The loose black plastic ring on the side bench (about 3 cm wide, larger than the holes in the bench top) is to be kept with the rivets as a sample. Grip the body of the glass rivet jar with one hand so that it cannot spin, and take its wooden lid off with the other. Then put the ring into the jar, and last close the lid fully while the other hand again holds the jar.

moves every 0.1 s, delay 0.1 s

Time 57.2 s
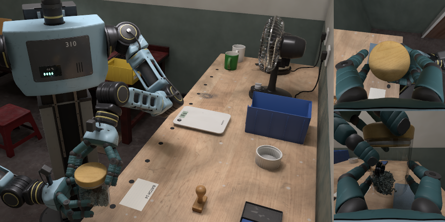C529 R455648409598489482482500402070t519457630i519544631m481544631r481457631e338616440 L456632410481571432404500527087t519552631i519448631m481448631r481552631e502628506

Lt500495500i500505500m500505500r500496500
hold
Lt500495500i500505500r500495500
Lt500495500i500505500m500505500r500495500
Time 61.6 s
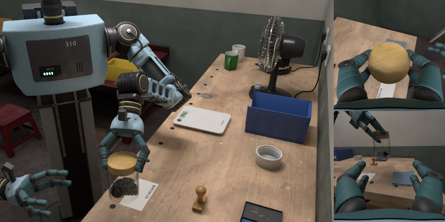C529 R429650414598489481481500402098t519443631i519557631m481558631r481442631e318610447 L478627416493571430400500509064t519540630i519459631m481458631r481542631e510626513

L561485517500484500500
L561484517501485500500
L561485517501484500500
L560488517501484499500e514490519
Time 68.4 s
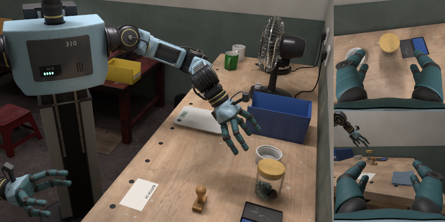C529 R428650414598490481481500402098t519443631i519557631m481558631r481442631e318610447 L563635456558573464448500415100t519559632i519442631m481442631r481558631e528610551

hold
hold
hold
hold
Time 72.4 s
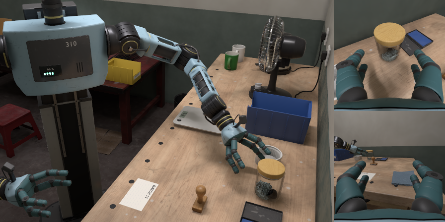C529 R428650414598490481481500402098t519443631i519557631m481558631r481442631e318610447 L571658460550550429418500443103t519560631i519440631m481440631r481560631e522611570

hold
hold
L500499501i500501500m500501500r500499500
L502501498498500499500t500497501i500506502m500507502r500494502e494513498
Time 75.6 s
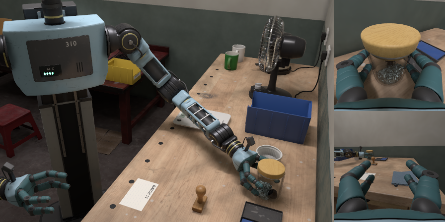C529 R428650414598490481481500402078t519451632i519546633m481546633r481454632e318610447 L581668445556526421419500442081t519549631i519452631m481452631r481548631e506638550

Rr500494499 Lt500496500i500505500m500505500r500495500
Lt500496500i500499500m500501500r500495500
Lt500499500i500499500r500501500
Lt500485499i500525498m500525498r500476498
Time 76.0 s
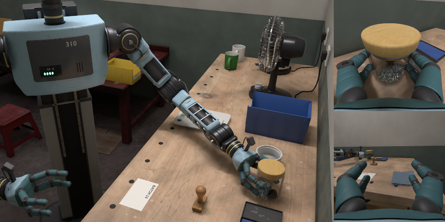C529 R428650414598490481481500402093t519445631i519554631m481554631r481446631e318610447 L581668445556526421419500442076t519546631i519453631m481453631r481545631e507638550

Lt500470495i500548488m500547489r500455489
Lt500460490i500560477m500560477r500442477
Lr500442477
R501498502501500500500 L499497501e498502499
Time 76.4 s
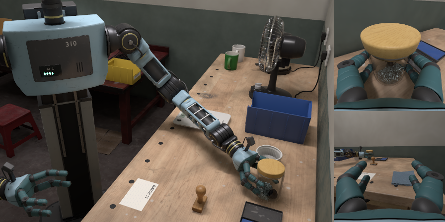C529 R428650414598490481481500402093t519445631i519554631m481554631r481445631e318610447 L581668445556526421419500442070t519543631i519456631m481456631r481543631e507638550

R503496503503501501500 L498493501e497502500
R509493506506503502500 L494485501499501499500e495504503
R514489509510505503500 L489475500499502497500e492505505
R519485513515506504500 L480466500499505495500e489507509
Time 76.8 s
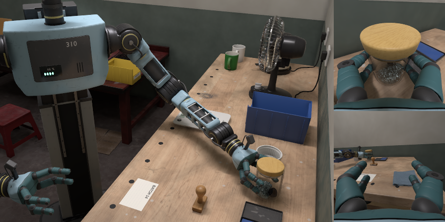C529 R431649415597492478478505402093t519445631i519554631m481554631r481445631e317610448 L580666445556526421418500442070t519542631i519456631m481456631r481543631e506639550

R523482515518507504500e500505504 L471459500500507492500e486507512
R526480517519508505500e503508502 L462455500500510489500e485507515
R528479519520508505500 L457453500500512486500e489502518
R528479520520507505500 L453455499499514485500e496497522
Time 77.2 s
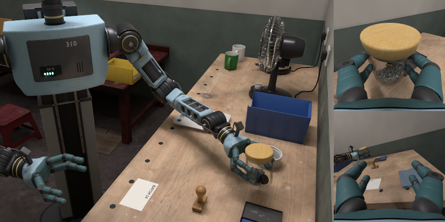C529 R440643420595504468468524408093t519445631i519555631m481554631r481445631e317612449 L569652445550521416414509450070t519542631i519456631m481456631r481543631e501641555

R528480519521507505500 L452455499499515484500
R527482517521508506500 L450461498499516484500e505490522
R527482517521508507500 L449467498500516484500e505490520
R527482518520508507500 L447476498500516484500e506489519
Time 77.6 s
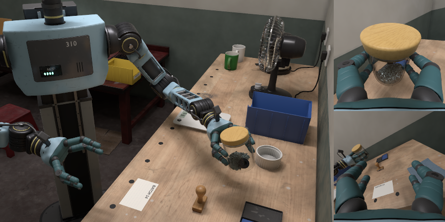C529 R450635426591518462458544421093t519445631i519555631m481555631r481445631e324608442 L552637444538513408410526467070t519542631i519456631m481456631r481543631e499640563

R527481518520508507500 L445485499500516483500
R527481518520508507500 L444492499499516483500
R527480517521508506500 L444496499499516484500
R527480517521508506500 L443498498500516484500e508489510
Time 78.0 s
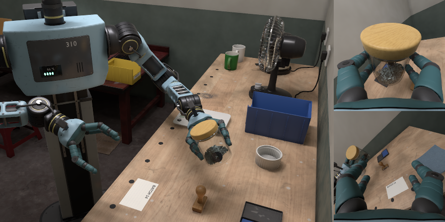C529 R460629432584536460446558438093t519445631i519555631m481555631r481445631e339602434 L533632443522507403412545484070t519542631i519456631m481456631r481543631e501636570

R528480517520508506500 L443498498500516483500e509489506
R527480517520508506500 L446497499500516484500e511489504
R527480517520508505500 L451497499500514486500e512489502
R527479517520508505500 L461498500500511489500e510492499
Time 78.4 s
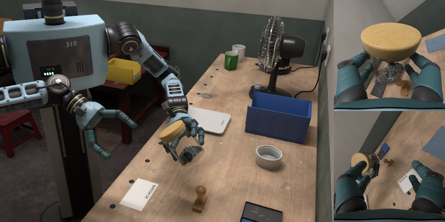C529 R471622438577552463436566460093t519445631i519555631m481555631r481445631e355595430 L513631442504505400422562500070t519542631i519456631m481456631r481543631e503633573

R528479516520508505500 L472498500500508492500e508494498
R526480516519507505500 L483498500500506495500e506496498
R523482514517507505500 Le504497498
R518486512514505503500
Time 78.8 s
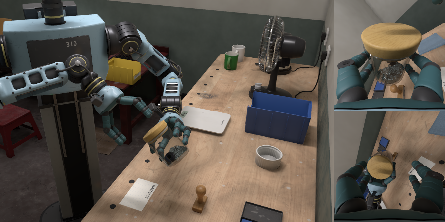C529 R481616444569566470429568484093t519445631i519555631m481555631r481445631e371590431 L504631441495506400428569507070t519542631i519456631m481456631r481543631e505631573

R512490509510504502500
R505494505
R501497502
R499498501
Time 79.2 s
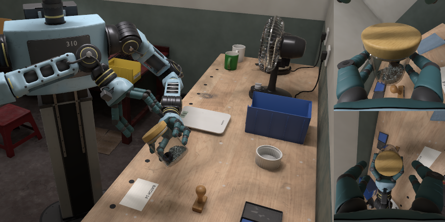C529 R486612447566571475426567495093t519445631i519555631m481555631r481445631e379588434 L504631441495506400428569508070t519542631i519456631m481456631r481543631e505630573

hold
R498499501500500500500
hold
hold
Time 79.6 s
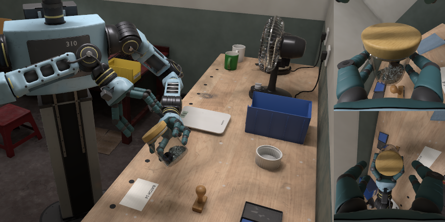C529 R486612447566571475426567495093t519445631i519555631m481555631r481445631e379588434 L504631441495506400428569508070t519542631i519456631m481456631r481543631e505630573

hold
hold
L498498501
hold
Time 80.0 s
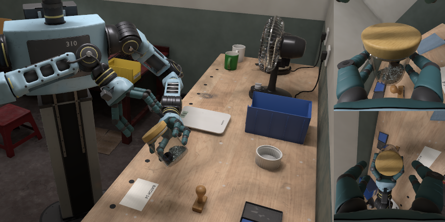C529 R486612447566571475426567495093t519445631i519555631m481555631r481445631e379588434 L504631441495506400428569508070t519542631i519456631m481456631r481543631e505630573

hold
hold
hold
hold
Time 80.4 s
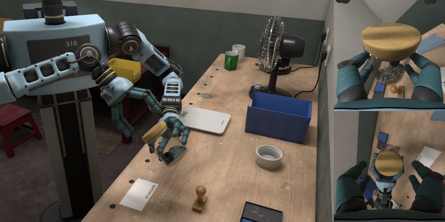C529 R486612447566571475426567495093t519445631i519555631m481555631r481445631e379588434 L503631441495506400428569508070t519542631i519456631m481456631r481543631e505630573

hold
hold
hold
hold
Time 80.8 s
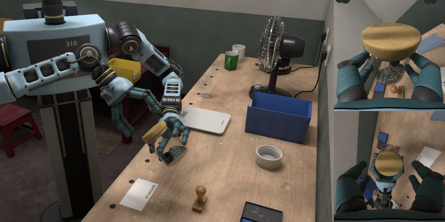C529 R486612447566571475426567495093t519445631i519555631m481555631r481445631e379588434 L503631441495506400428569508070t519542631i519456631m481456631r481543631e505630573

R500501500t500501500i500498500m500498500r500502500
R503504499t500508501i500488501m500488501r500512501
R507508498t500503500i500498500m500498500r500502500
R510511497t500509501i500486501m500486501r500513501
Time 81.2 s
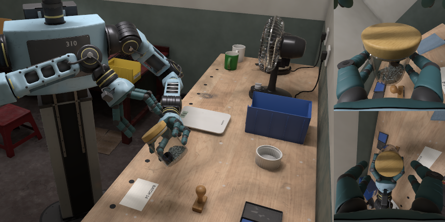C529 R487613447566571475426567495085t519449632i519550631m481550631r481450631e380588434 L503631441495506400428569508070t519542631i519456631m481456631r481543631e505630573

R512513497t500498500i500504500m500504500r500496500
R512513497
R510510498t500496499i500507499m500507499
R506507499
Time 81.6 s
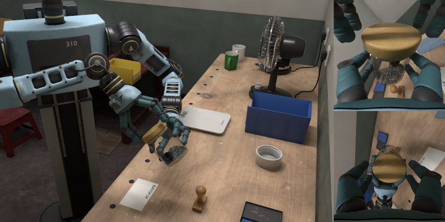C529 R491618445566571475426567495085t519449632i519550632m481550632r481450632e383590435 L503631441495506400428569508070t519542631i519456631m481456631r481543631e505630573

R502503499r500499499
R500501500
hold
hold
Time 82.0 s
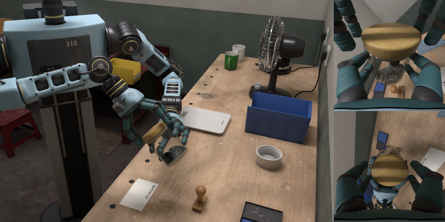C529 R493620445566571475426567495088t519448631i519552631m481552631r481448631e384591436 L503631441495506400428569508070t519542631i519456631m481456631r481543631e505630573

hold
hold
hold
hold
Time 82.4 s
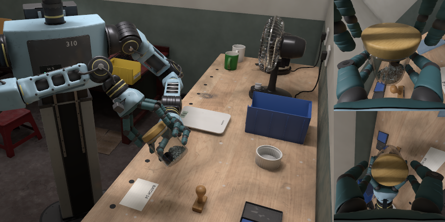C529 R493620445566571475426567495088t519448631i519552631m481552631r481448631e384591436 L503631441495506400428569508070t519542631i519456631m481456631r481543631e505630573

hold
Rt500505500i500495500m500495500r500506500
hold
Rt500505500i500495500m500495500
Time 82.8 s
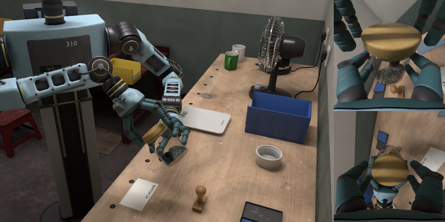C529 R493620445566571475426567495084t519450631i519550631m481550631r481450631e384591436 L503631441495506400428569508070t519542631i519456631m481456631r481543631e505630573

Rt500505500i500495500m500495500r500506500
Rt500505500i500495500m500495500r500506500
Rt500505500i500494500m500495500r500506500
Rt500505500i500495500m500495500r500506500
Rt500505500i500499500m500499500r500501500
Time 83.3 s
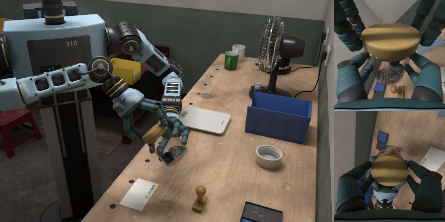C529 R493620445566571475426567495071t519457631i519544631m481545631r481457631e384591436 L503631441495506400428569508070t519542631i519456631m481456631r481543631e505630573

Rt500508500i500487500m500487500r500513500
Rt500523497i500464494m500464494r500535493
Rt500536490i500445480m500445480r500553479
Rt500538488i500443476m500442476r500556475
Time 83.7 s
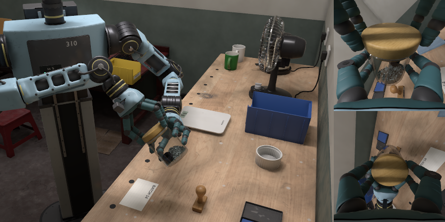C529 R493620445566571475426567495066t519460631i519542631m481543631r481460631e384591436 L503631441495506400428569508070t519542631i519456631m481456631r481543631e505630573

hold
Ri500443475m500443475
hold
hold
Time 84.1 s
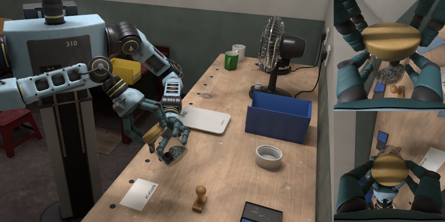C529 R493620445566571475426567495063t520462630i519541631m481542631r481461631e384591436 L503631441495506400428569508070t519542631i519456631m481456631r481543631e505630573

hold
R498499501
R496497502
R494494503
R491491503
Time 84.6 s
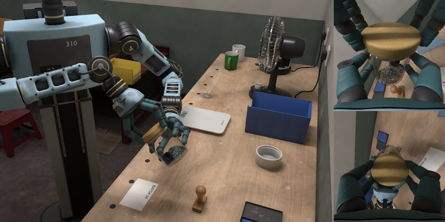C529 R493620445566571475426567495063t520462630i519541631m481542631r481461631e384591436 L503631441495506400428569508070t519542631i519456631m481456631r481543631e505630573

R490490504
R489489504
R489489504
R489489505
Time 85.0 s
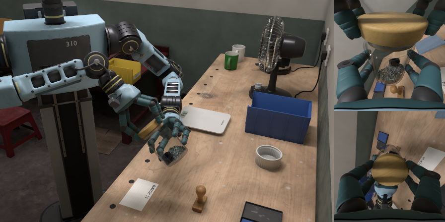C529 R490617446566571475426567495063t520462630i519541631m481542631r481461631e382589435 L503631441495506400428569508070t519542631i519456631m481456631r481543631e505630573

R490490504
R492492504
R494494503
R495496502
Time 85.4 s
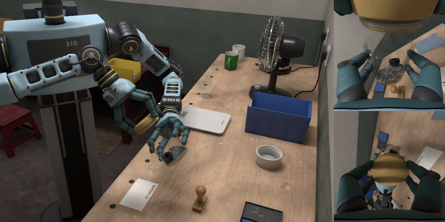C529 R487613447566571475426567495063t520462630i519541631m481542631r481461631e380588434 L503631441495506400428569508070t519542631i519456631m481456631r481543631e505630573

hold
hold
hold
R499499501
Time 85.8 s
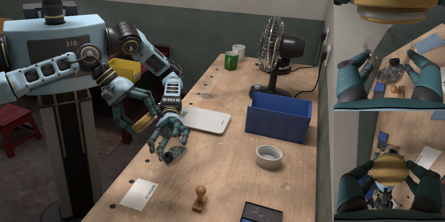C529 R486612448566571475426567495063t520462630i519541631m481542631r481461631e380588434 L503631441495506400428569508070t519542631i519456631m481456631r481543631e505630573

hold
hold
Ri501443475m501443475r501554475
R500501500i501443475m501443475r501554475
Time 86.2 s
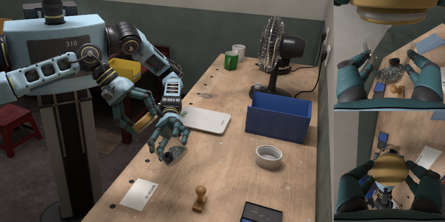C529 R486612448566571475426567495063t520462630i519541631m481542631r481461631e380588434 L503631441495506400428569508070t519542631i519456631m481456631r481543631e505630573

R502503499i501443475m501443475r501554475
R506508498t498536489i501443475m501443475r501554475
R511512497500500499500i501443475m501443475r501554475
R512514496i501443475m501443475r501554475
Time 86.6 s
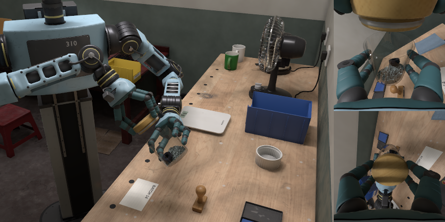C529 R487614447566571475426567495063t520462630i519541631m481542631r481461631e381588434 L503631441495506400428569508070t519542631i519456631m481456631r481543631e505630573

R510512496i502443475m502444476r501554475
R507508497i502444475m502444476r502554475
R503505498i502444475m502444476r502554475
R501502500i502444475m502444475r502554475
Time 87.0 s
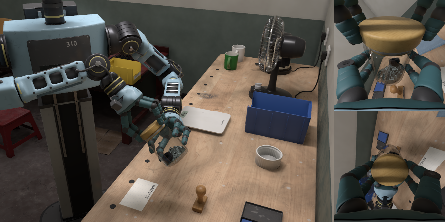C529 R492618445566571475426567495063t519462630i519541631m481542631r481461631e383590435 L504631441495506400428569508070t519542631i519456631m481456631r481543631e505630573

Ri502444475m502443475r502554475
Ri502444475m502444475r502554475
Ri502444476m502444476r502554475
Ri502444476m502444476r502554475
